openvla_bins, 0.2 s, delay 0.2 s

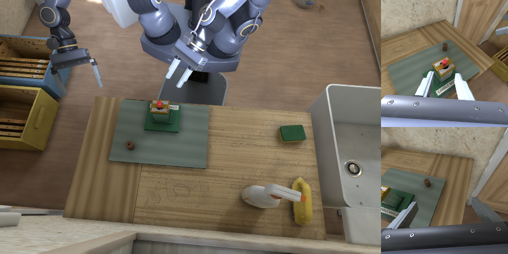R -368 -134 757, 20 91 36, -96 26 -11, 110. L -55 -163 765, -54 75 39, -73 -64 23, 42. Base. Camera 1647, 1 -36 -93

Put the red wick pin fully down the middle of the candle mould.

128 128 128 128 128 128 255 134 123 128 128 128 128 97 128 128 128
